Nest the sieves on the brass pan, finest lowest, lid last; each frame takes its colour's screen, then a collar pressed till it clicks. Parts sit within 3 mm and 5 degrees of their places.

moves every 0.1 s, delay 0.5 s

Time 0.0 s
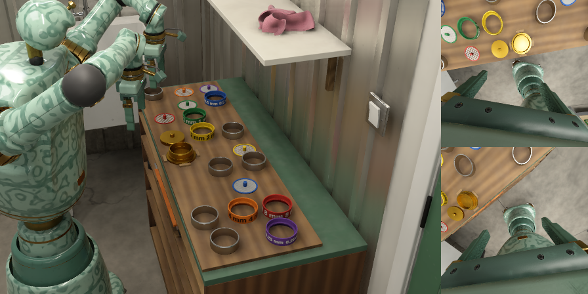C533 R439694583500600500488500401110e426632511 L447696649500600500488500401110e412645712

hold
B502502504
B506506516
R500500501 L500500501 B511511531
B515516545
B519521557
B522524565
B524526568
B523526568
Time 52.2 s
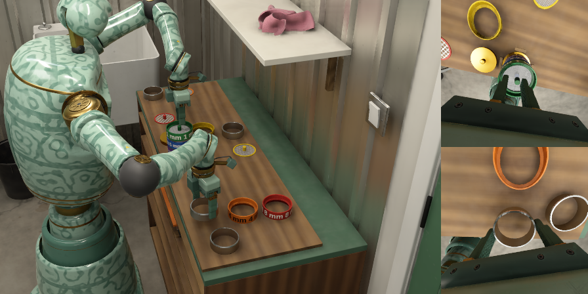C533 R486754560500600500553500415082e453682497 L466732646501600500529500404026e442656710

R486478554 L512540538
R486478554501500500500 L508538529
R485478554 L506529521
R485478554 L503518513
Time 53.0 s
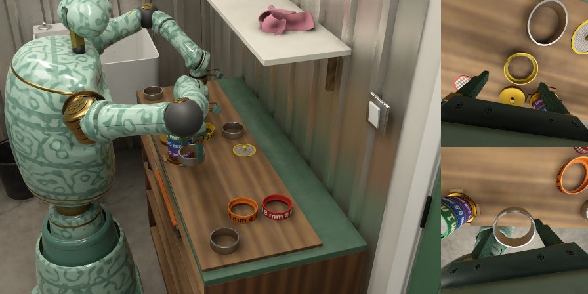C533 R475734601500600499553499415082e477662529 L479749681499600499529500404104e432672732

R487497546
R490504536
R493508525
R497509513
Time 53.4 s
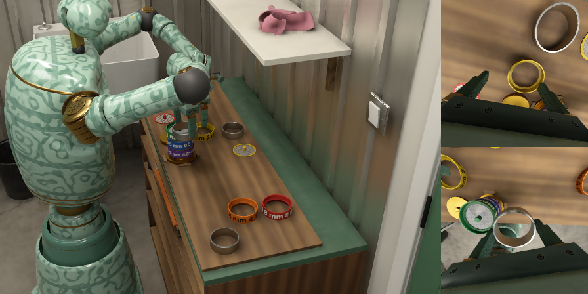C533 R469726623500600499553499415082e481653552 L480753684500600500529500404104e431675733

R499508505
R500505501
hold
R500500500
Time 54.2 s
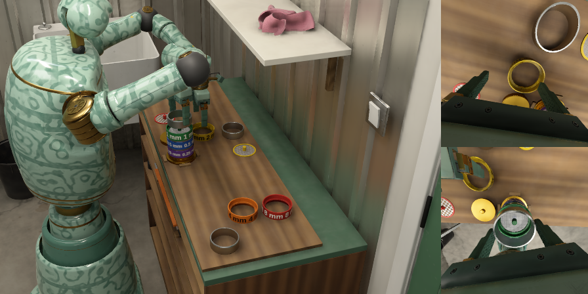C533 R464729642500600500553500415082e481653575 L480753684500600500529500404104e431675733

R498511499
R498514499
R499511500
R499508500
R500505500500500500510
R500503499500500500507
hold
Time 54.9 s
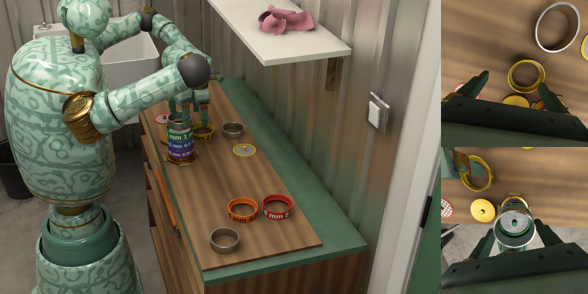C533 R463731642500600500553500415082e481654576 L480753684500600500529500404104e431675733

hold
R499497500
R499490500
R500483500
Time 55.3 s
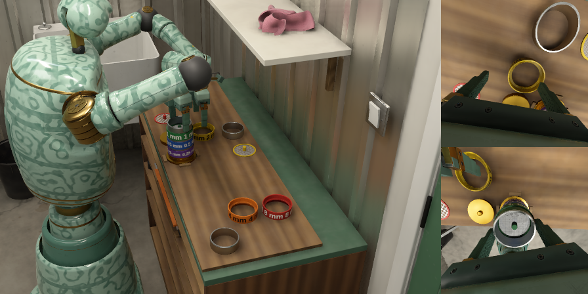C533 R463735642500600500553500415083e482656577 L480753684500600500529500404104e431675733

R500486500
R500494500500500500482
R500501500
R500504500
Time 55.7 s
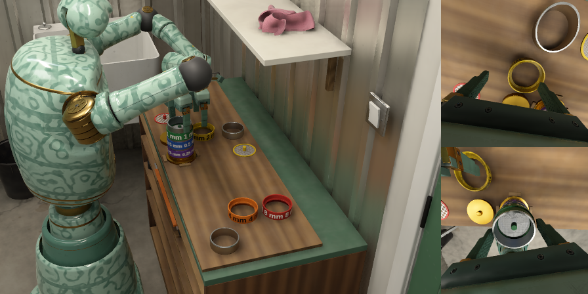C533 R463735642500600500553500415089e482656577 L480753684500600500529500404104e431675733

R499508499
R499511499
R499511499
hold
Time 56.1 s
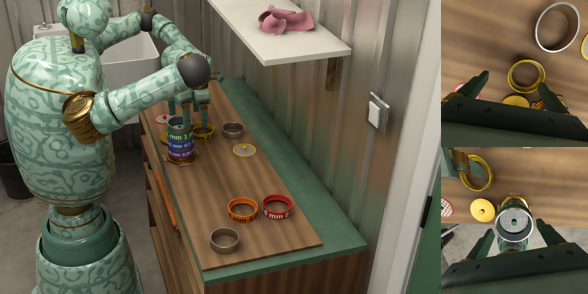C533 R463730642500600500553500415080e481654576 L480753684500600500529500404104e431675733

hold
hold
R501502499
R505494500
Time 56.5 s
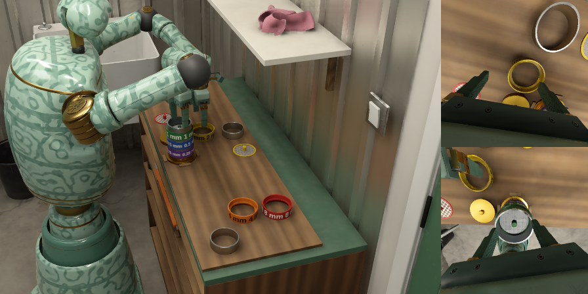C533 R464732642500600500553500415071e481654576 L480752684500600500529500404104e431675733

R519489503
R534488505500500499460
R544494507
R549501508
R550508509
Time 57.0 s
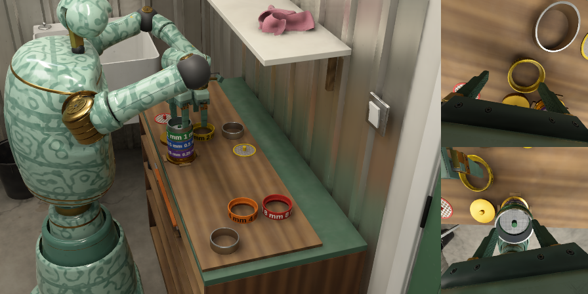C533 R464732642500600500553500415071e481655576 L480753684500600500529500404104e431676733

R548515508
R546521508
R544526507 L500499499
R542530507 L501498495
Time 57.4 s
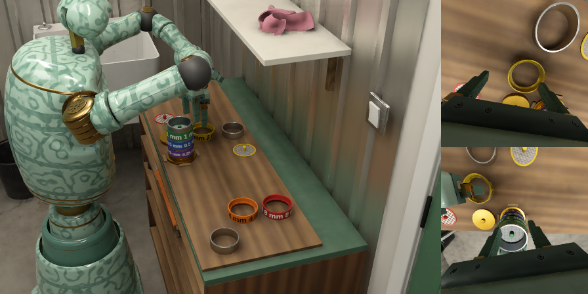C533 R476728644500600500553500415041e482656574 L480753684500600500529500404104e431675733

R540531507500500499500 L503497490
R536529506 L503496487
R530525505 L503497487
R521520504 L503499488
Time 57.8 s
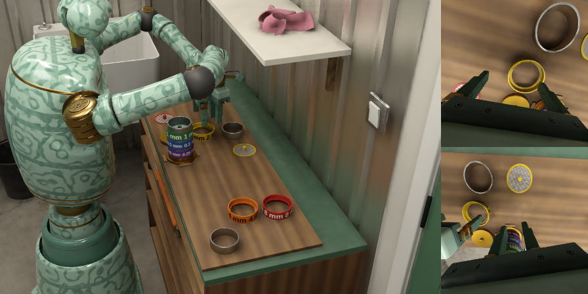C533 R496734648500600500553500415031e484665578 L480753684500600500529500404104e431675733

R513515503500500499500 L503501490
R506509502 L501503494
R501505501 L500503497
hold
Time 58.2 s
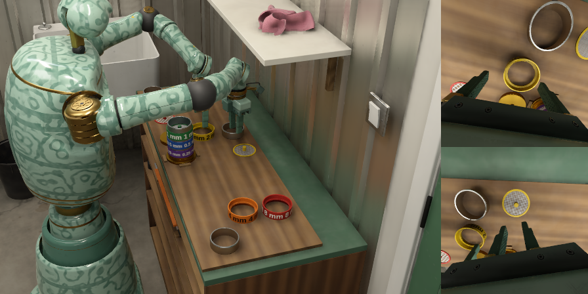C533 R513746651499600500553500415031e484678586 L481752681500600500529500404104e433675731

hold
R500499500
hold
L499501500
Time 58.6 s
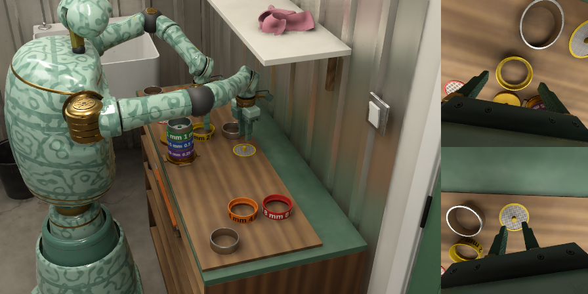C533 R519753652499600500553500415031e483685592 L482752677500600500529500404104e436675728

L499509501
L499517501
L500522501
L500522500
L499517500
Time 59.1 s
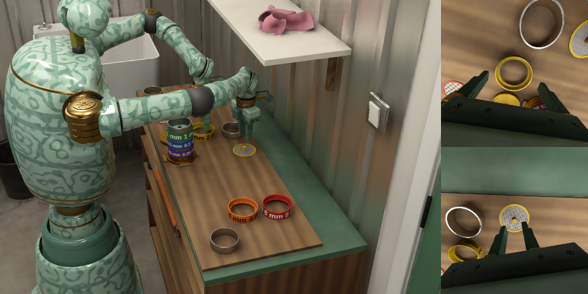C533 R519753652500600500553500415031e483685592 L482753677500600500529500404104e436675728

L499510500500500500474
hold
hold
L499499500
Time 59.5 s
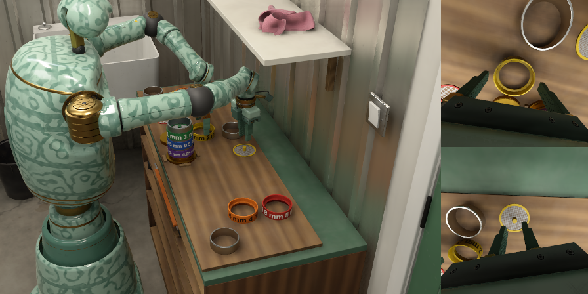C533 R519753653500600500553500415031e483685592 L482759677500600500529500404104e436679728

L499497500
L500489499
L500480498
L498468496
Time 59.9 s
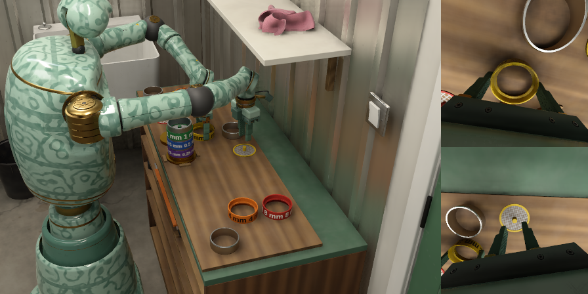C533 R519753652500600500553500415031e483685592 L482764678500600500529500404088e437682727

L496459493
L494455489
L493455485500500500500
L492455483
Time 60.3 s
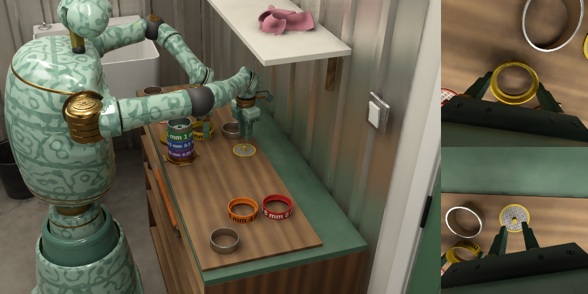C533 R519753653500600500553500415031e483685592 L482762677500600500529500404088e437681727

L491456481
L489459477
L486464472
L483473466
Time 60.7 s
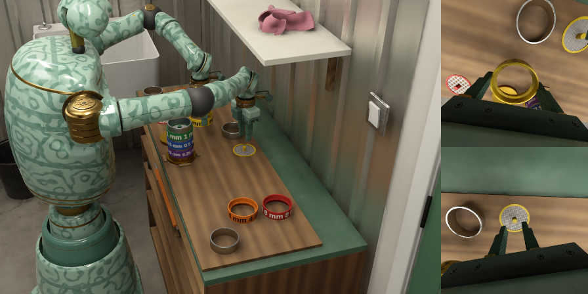C533 R519753652500600500553500415031e483685592 L480745674500600500529500404088e435672728

L480482462
L479492460
L480499460
L483505467
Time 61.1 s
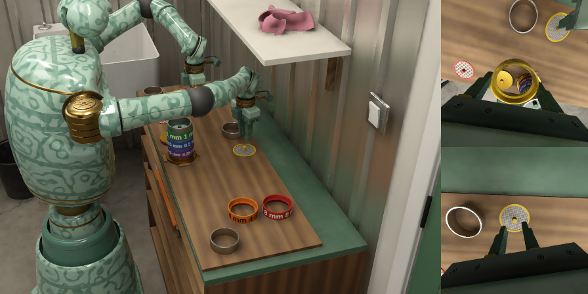C533 R519753653500600500553500415031e483685592 L476728666500600500529500404088e434659724

L487508477
L493508488
L497507495
L499504499
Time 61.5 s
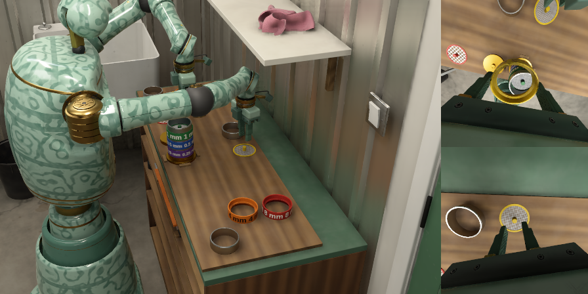C533 R519753652500600500553500415031e483685592 L468722650500600501529501404088e437651715

L500502500
L500500500
hold
hold
